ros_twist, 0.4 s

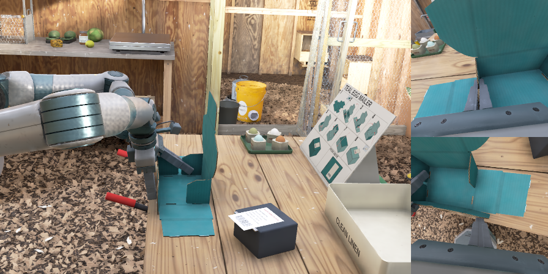R 551 -156 907, 15 20 -97, -6 -98 -21, 0. L 690 77 876, 81 -6 -58, -7 -100 0, 3. Base. Camera 443 -1368 1510, 19 92 -33, 98 -19 5

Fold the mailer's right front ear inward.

right_twist: {linear: {x: 0.135, y: 0.063, z: -0.002}, angular: {x: 0.04, y: 0.21, z: 0.06}}
right_gripper: {position: 0.000}
left_twist: {linear: {x: -0.001, y: -0.001, z: 0.000}, angular: {x: 0.00, y: 0.00, z: 0.00}}
left_gripper: {position: 0.000}
cmd_vel: {linear: {x: 0.000, y: 0.000}, angular: {z: 0.000}}
